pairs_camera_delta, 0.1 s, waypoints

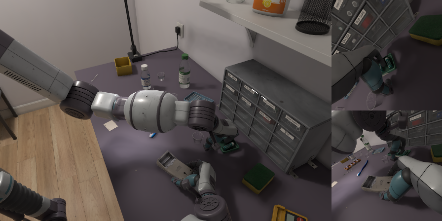R 63 221 795, -56 14 82, 67 -50 55, 37, tips 23 18 153, 23 96 155, 9 56 78. L 212 136 899, -6 63 77, -90 30 -32, 32, tips 23 -21 138, 24 -93 137, 9 -54 93. Camera 703, -3 -76 -65

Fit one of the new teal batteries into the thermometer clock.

R: position x=-1 y=+3 z=+1 rotation rx=-0.2 ry=+0.3 rz=+0.4 grip=-16 thumb thumb_x=+1 thumb_y=+35 thumb_z=-7 index index_x=+4 index_y=-34 index_z=-9 middle middle_x=+0 middle_y=+0 middle_z=+0 | L: position x=+0 y=+0 z=+0 grip=-2 thumb thumb_x=+1 thumb_y=-2 thumb_z=-3 index index_x=+0 index_y=+0 index_z=-1 middle middle_x=+0 middle_y=+0 middle_z=-1
